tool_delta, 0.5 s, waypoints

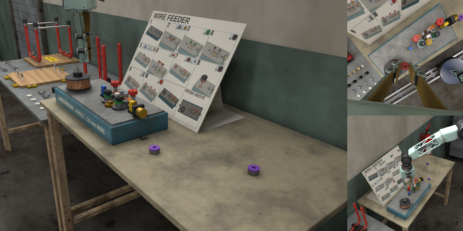R -322 265 1221, 0 100 -1, -8 -1 -100, 28. Base. Camera 1308, 0 38 92, 100 -1 0

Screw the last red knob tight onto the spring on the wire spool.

R450453495501499462472 B500500500
